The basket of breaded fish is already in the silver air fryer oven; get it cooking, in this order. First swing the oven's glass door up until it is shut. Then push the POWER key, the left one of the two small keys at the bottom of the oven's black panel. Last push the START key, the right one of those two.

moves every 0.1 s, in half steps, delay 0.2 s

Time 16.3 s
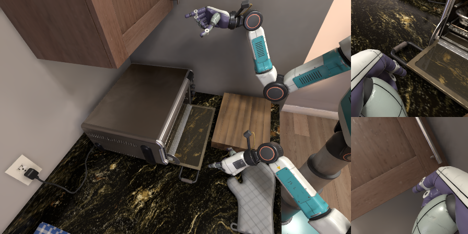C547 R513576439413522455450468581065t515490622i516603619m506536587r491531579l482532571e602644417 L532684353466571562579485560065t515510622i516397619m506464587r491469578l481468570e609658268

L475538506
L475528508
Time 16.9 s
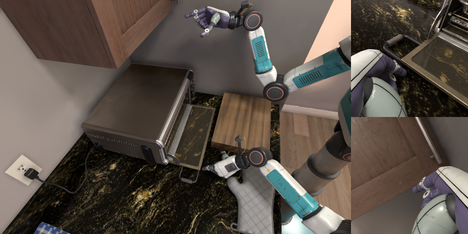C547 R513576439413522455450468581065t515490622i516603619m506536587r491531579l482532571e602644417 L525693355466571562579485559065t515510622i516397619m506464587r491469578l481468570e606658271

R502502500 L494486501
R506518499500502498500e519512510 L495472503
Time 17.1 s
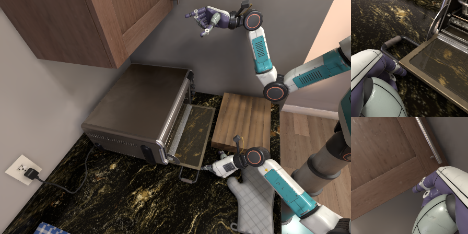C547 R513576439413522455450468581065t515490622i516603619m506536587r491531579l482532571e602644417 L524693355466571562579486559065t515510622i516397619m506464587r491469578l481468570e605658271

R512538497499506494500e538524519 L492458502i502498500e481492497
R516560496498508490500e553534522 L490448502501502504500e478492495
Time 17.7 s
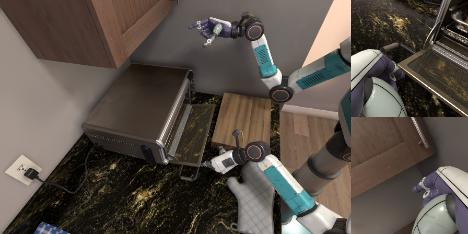C547 R516588438412527460453473584065t515490622i516603619m506536587r491531579l482532571e613651421 L522682355466570563579485560063t515510622i511399619m506464587r491469578l481468570e601657271

R522600490494512485500e573526513 L458442513503502505500i506495499e462490514
R522600490494512485500e562528484 L452448514504502507500e459490517
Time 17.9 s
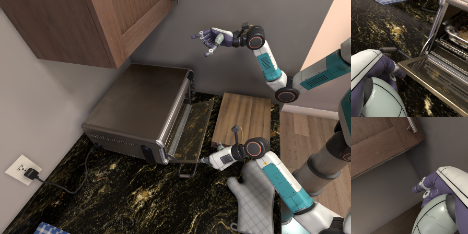C547 R519599437412531464456477587065t515490622i516603619m506536587r491531579l482532571e623655425 L519676356464568564579486559064t515510622i513399619m506464587r491469578l481468570e598657272

R499498502500500500500 L506510499500500498500
R500504500 Li502494498
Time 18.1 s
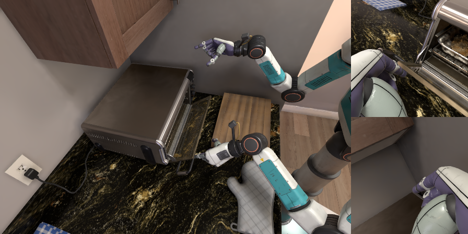C547 R520608436412534467458480589065t515490622i516603619m506536587r491531579l482532571e629658426 L515669358463566565579486559064t515510622i516398619m506464587r491469578l481468570e595656274

Li501496499
Li501496499
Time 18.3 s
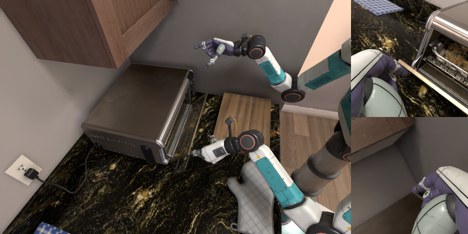C547 R520608437412534467459480589065t515490622i516603619m506536587r491531579l482532571e629657426 L514669358463566565579486559065t515510622i519396619m506464587r491469578l482468570e594656274

hold
L500496498i500496498
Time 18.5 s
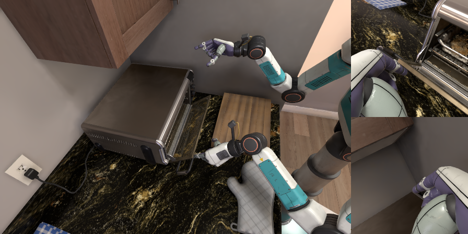C547 R520608436412534467459480589065t515490622i516603619m506536587r491531579l482532571e629658426 L516671358464567565579485559065t515510622i518396619m506464587r491469578l482468570e595656274

R499494494 Li499496498
R495484487501498504500e493492512
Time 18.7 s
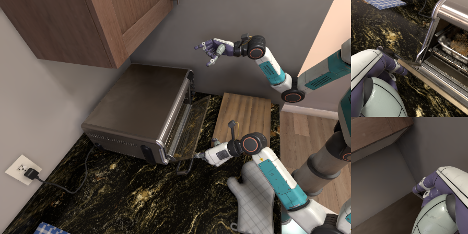C547 R520608436412534467459480589065t515490622i516603619m506536587r491531579l482532571e629658426 L516671358464567565579485559065t515510622i518396619m506464587r491469578l482468570e595656274

R488468476501494506500e487486524 Li499497498
R482454468502492510500e477476533
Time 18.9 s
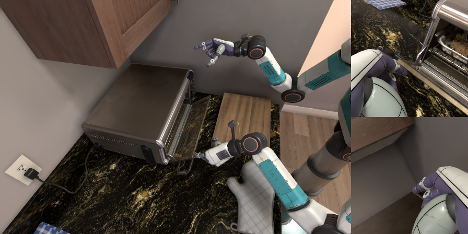C547 R520608436412534467458480589065t515490622i516603619m506536587r491531579l482532571e629657426 L516671358464567565579485559065t515510622i517396619m506464587r491469578l482468570e596656273

R478442470503490512500e471466542 Li499493497
R500506510498500500500 L500500510498500500500i500491497
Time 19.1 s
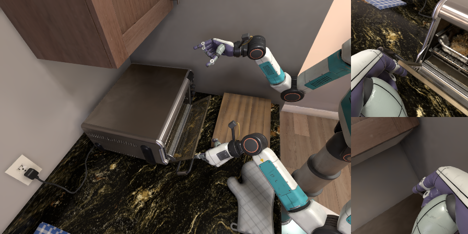C547 R519605431412532464457479588065t515490622i516603619m506536587r491531579l482532571e627656428 L516671357464567565579485559063t515510622i517399619m506464587r491469578l482468570e596656274

Li500490497
R502504510 Li501491497
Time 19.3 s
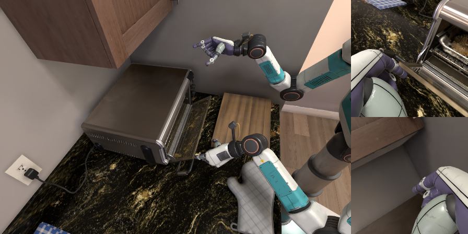C547 R519604431412532465457478588065t515490622i516603619m506536587r491531579l482532571e627656428 L516671357464567566579485559063t515510622i515401619m506464587r491469578l482468570e596656273

L499498502i502494498
R502502508 Li502495498
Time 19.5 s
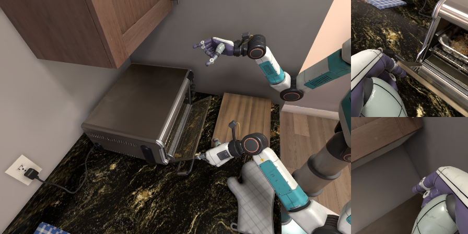C547 R519604432412531464457479588065t515490622i516603619m506536587r491531579l482532571e627656427 L517671358464567565579485559064t515510622i514397618m506464587r491469578l482468570e596656274

R501500506e498502490 Li502496499
Re493504481 Li502498499
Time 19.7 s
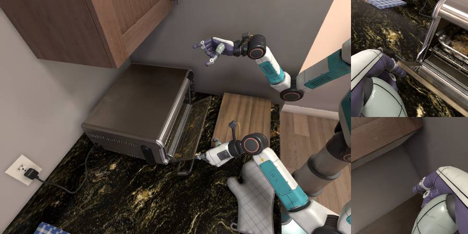C547 R519604431412531464457479588065t515490622i516603619m506536587r491531579l482532571e627656427 L517671357464567565579485559064t515510622i515398618m506464587r491469578l482468570e596656274

Re492506477 L496498501i502500500
R501500496 L498498499i502503501
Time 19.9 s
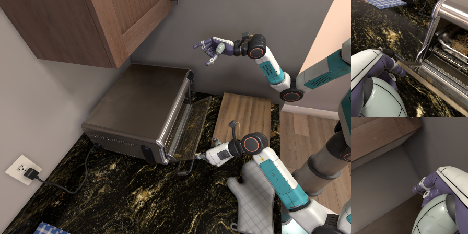C547 R519604433412532464457479588065t515490622i516603619m506536587r491531579l482532571e627656427 L517671358464567565579485559065t515510622i515396618m506464587r491469578l482468570e596656274

Li502504502
R501500504 Li502505502
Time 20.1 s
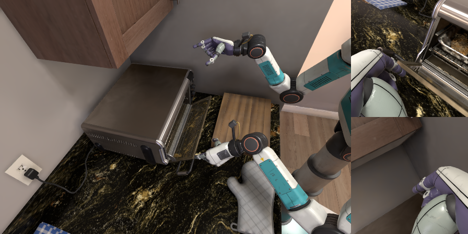C547 R519604432412532464457479588065t515490622i516603619m506536587r491531579l482532571e626657424 L517671358464567565579485559064t515510622i515398618m506464587r491469578l482468570e596656274

Li502505502 E498500
L498498500i502505501 E485503
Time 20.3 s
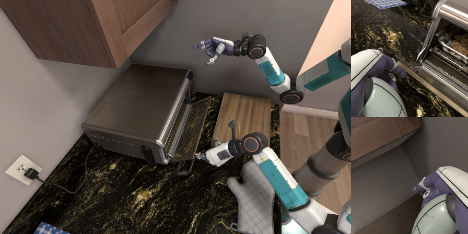C547 R519604432412532464457479588065t515490622i516603619m506536587r491531579l482532571e626657424 L516671358464567565579485560063t515510622i515400619m506464587r491469578l482468570e596656274

R501500498 Li502503501 E460508
Li502502501 E429513
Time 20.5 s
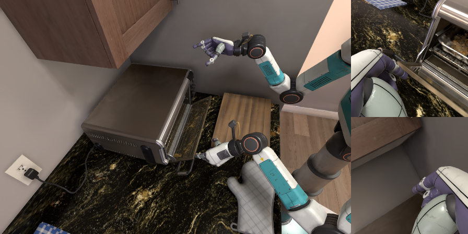C547 R519604432412532464457479588065t515490622i516603619m506536587r491531579l482532571e626657424 L516671358464567565579485559061t515510622i516404620m506464587r491469578l482468570e596656274

Li502501501 E398519
R500498500 E373524
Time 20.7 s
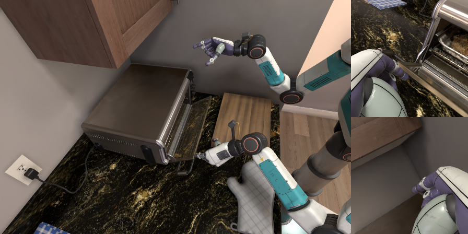C547 R519604432412532464457479588065t515490622i516603619m506536587r491531579l482532571e626657424 L516671358464567565579485559060t515510622i516406621m506464587r491469578l482468570e596656274

R503498501 L501500502i502500500 E356527
R504500502 L502500503i502499500 E349528
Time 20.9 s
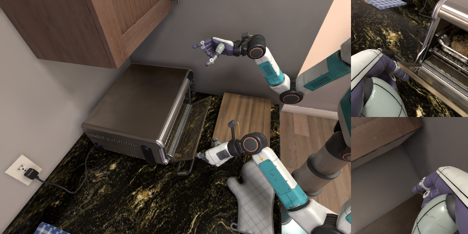C547 R518604432412532464457479588065t515490622i516603619m506536587r491531579l482532571e626657424 L516671358464567565579485560059t515510622i516407621m506464587r491469578l482468570e596656274

L503498503i502498499 E353527
R499500497 L498498499i501498499 E367525
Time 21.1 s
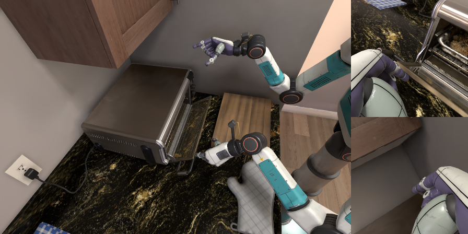C547 R519604433412532465457479588065t515490622i516603619m506536587r491531579l482532571e626657424 L516671358464567565579485559059t515510622i516407621m506464587r491469578l482468570e596656274

R497500497 L497498497i501498499 E390521
Li501498500 E420515
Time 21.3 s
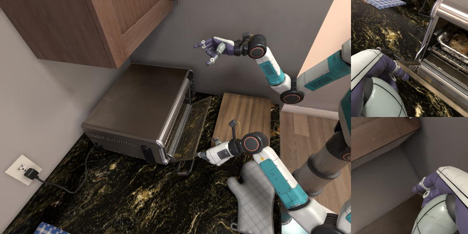C547 R519604433412532465457479588065t515490622i516603619m506536587r491531579l482532571e626657424 L517671358464567565579485559060t515510622i517407621m506464587r491469578l482468570e596656274

L498498498i501499501
R500498500
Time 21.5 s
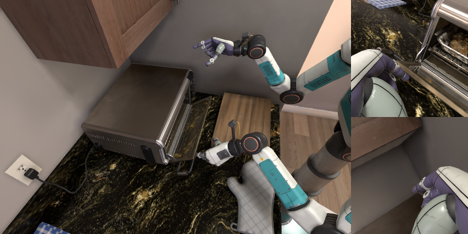C547 R519605432412532464457479588065t515490622i516603619m506536587r491531579l482532571e626657424 L516671358464567565579485559059t515510622i517408621m506464587r491469578l482468570e596656274

R500498502 Li500497499
L500498502i500496499
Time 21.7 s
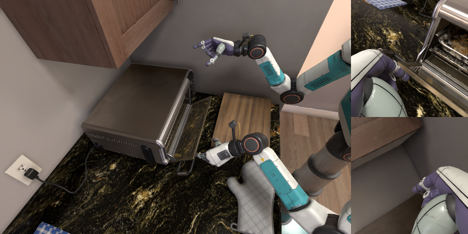C547 R519604432412532464457479588065t515490622i516603619m506536587r491531579l482532571e626657423 L516671357464567565579485559059t515510622i517408621m506464587r491469578l482468570e596656274

R502500502 L500498502i501495498
R500500502 Li501495499
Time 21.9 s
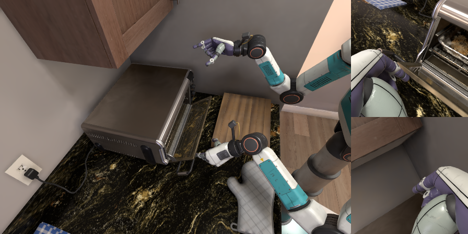C547 R519604432412532464457479588065t515490622i516603619m506536587r491531579l482532571e626657423 L516671358464567565579485559059t515510622i516408621m506464587r491469578l482468570e596656274

Li501495499
Li501496500
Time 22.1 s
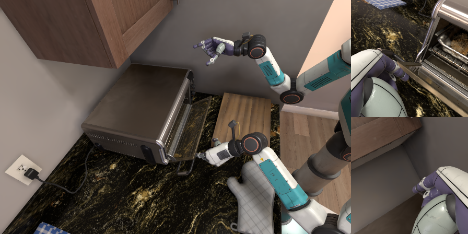C547 R519604432412532464457479588065t515490622i516603619m506536587r491531579l482532571e626657423 L516671358464567565579485559060t515510622i516407621m506464587r491469578l482468570e596656274

Li501496499
hold
L492496500500502502500
L482490500502502504500
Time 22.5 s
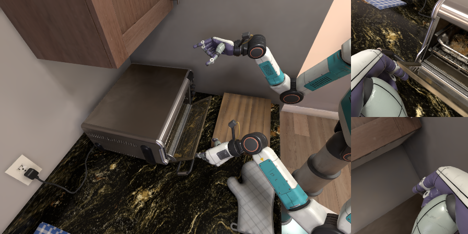C547 R519604432412532464457479588065t515490622i516603619m506536587r491531579l482532571e626657424 L516671358464567565579485559060t515510622i516405621m506464587r491469578l482468570e596656274

L466478504502502506500i502497500
L452466510502502506500i502495499
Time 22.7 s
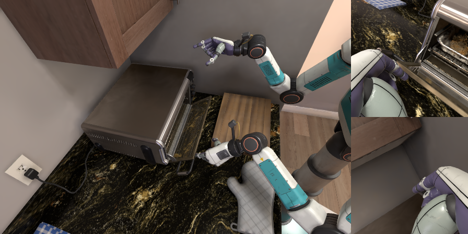C547 R519604432412532464457479588065t515490622i516603619m506536587r491531579l482532571e626657424 L516671358464567565580486559060t515510622i515406620m506464587r491469578l482468570e596656274

L446462517504502504500i502496500
L450460517506500504500e458486520
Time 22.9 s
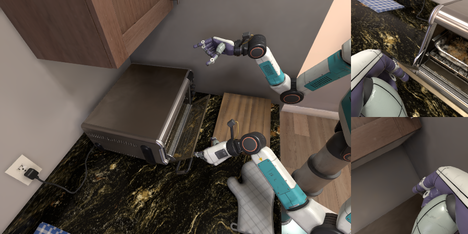C547 R519604432412532464457479588065t515490622i516603619m506536587r491531579l482532571e626657424 L513668358462565566580487559059t515510622i516407621m506464587r491469578l482468570e594656275

L456468514504500504500
L458476512504502506500
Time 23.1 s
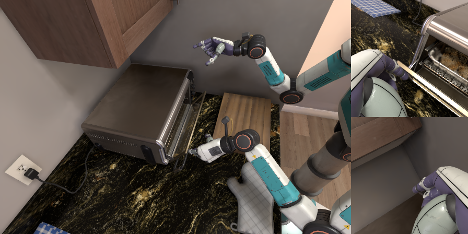C547 R519604432412532464457479588065t515490622i516603619m506536587r491531579l482532571e626657424 L507664360462564567580487558061t515510622i516405620m506464587r491469578l482468570e590655277

L464484510504502506500
L470490508504500504500
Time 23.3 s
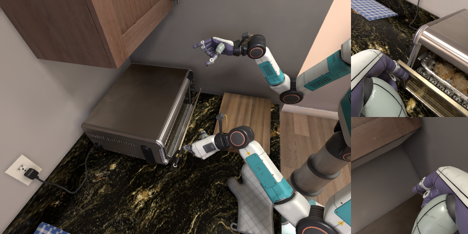C547 R519604432412532464457479588065t515490622i516603619m506536587r491531579l482532571e626657424 L502660362461562568580487558061t515510622i516404621m506464587r491469578l482468570e585653279

L478494506502500504500i500498499
L484496506i499495498
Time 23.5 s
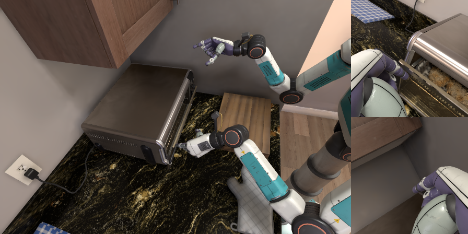C547 R519604432412532464457479588065t515490622i516603619m506536587r491531579l482532571e626657424 L497658363460560569581488557061t515510622i517404621m506464587r491469578l482468570e583653281

L490498502500500500500i498494498
Li499495499
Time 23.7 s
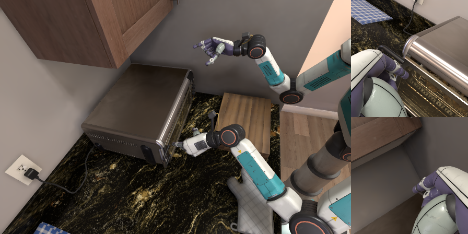C547 R519604432412532464457479588065t515490622i516603619m506536587r491531579l482532571e626657424 L494658364459559570581489557061t515510622i517403620m506464587r491469578l482468570e582652282

L500498500
L500500502
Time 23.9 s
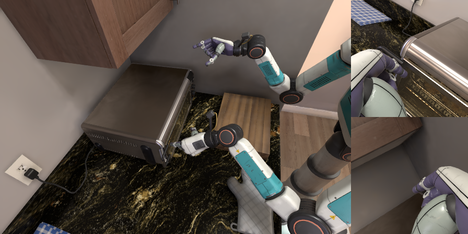C547 R519604432412532464457479588065t515490622i516603619m506536587r491531579l482532571e626657424 L493657364459559570581489557063t515510622i516399619m506464587r491469578l482468570e582652283

hold
hold
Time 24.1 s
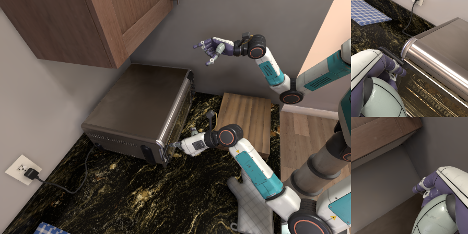C547 R519604432412532464457479588065t515490622i516603619m506536587r491531579l482532571e626657424 L493657364459559570581489557065t515510622i516397619m506464587r491469578l482468570e581652283

L502498500
hold
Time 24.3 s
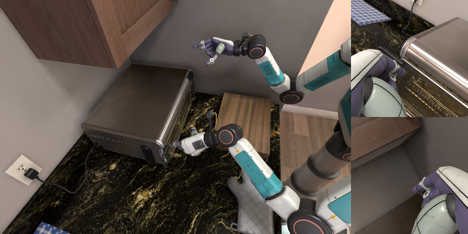C547 R519604432412532464457479588065t515490622i516603619m506536587r491531579l482532571e626657424 L493657364459559570581489557065t515510622i516397619m506464587r491469578l482468570e581652283

hold
hold
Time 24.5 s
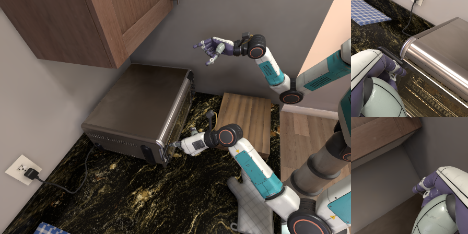C547 R519604432412532464457479588065t515490622i516603619m506536587r491531579l482532571e626657424 L493657364459559570581489557065t515510622i516397619m506464587r491469578l482468570e581652283

hold
R498500498 L500500498
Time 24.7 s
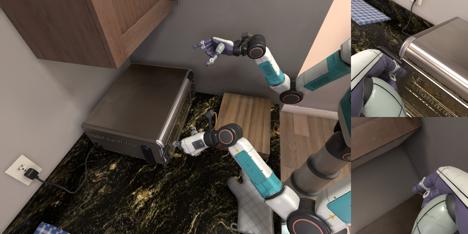C547 R519604433412532465457479588065t515490622i516603619m506536587r491531579l482532571e626657424 L493657365459559570581489557065t515510622i516397619m506464587r491469578l482468570e581652283

R496500498 L498500498 E502500
E517497
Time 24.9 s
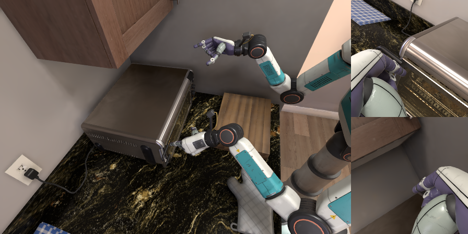C547 R519604433412532465457479588065t515490622i516603619m506536587r491531579l482532571e626657424 L493657365459559570582489557065t515510622i516397619m506464587r491469578l482468570e581652283

E544491
E578484
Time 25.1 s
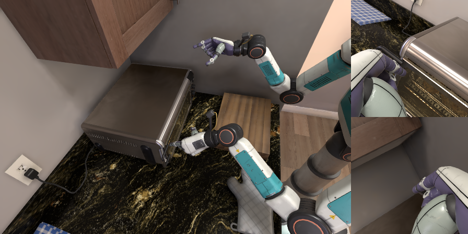C547 R519604432412532464457479588065t515490622i516603619m506536587r491531579l482532571e626657424 L493657365459559570581489557065t515510622i516397619m506464587r491469578l482468570e581652283

E608478
E630474
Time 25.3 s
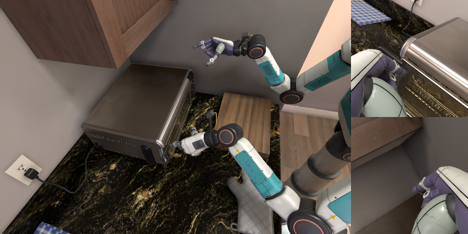C547 R519604432412532464457479588065t515490622i516603619m506536587r491531579l482532571e626657424 L493657364459559570581489557065t515510622i516397619m506464587r491469578l482468570e581652283

E642472
E641472
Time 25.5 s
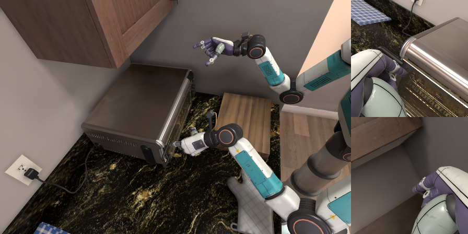C547 R519604432412532464457479588065t515490622i516603619m506536587r491531579l482532571e626657424 L493657364459559570581489557065t515510622i516397619m506464587r491469578l482468570e581652283

E628475
E604479
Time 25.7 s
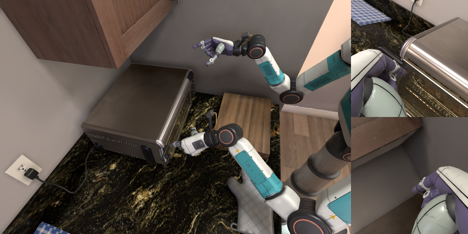C547 R519604432412532464457479588065t515490622i516603619m506536587r491531579l482532571e626657424 L493657364459559570581489557065t515510622i516397619m506464587r491469578l482468570e581652283

E572486
hold
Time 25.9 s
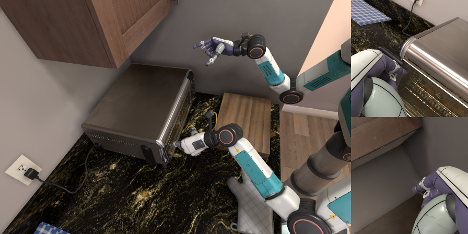C547 R519604432412532464457479588065t515490622i516603619m506536587r491531579l482532571e626657424 L493657364459559570581489557065t515510622i516397619m506464587r491469578l482468570e581652283

hold
hold
